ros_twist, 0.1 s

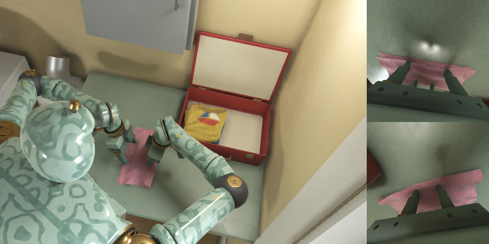R 445 14 16, -8 21 -97, -92 -39 0, 45. L 406 93 22, 13 -31 -94, 92 39 0, 84. Base. Camera -27 -379 1114, 50 30 -81, 61 -79 8

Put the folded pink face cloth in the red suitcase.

right_twist: {linear: {x: 0.000, y: 0.000, z: 0.000}, angular: {x: 0.00, y: 0.00, z: 0.00}}
right_gripper: {position: 0.045}
left_twist: {linear: {x: 0.009, y: -0.016, z: 0.021}, angular: {x: 0.20, y: 0.04, z: 0.01}}
left_gripper: {position: 0.046}
cmd_vel: {linear: {x: 0.000, y: 0.000}, angular: {z: 0.00}}
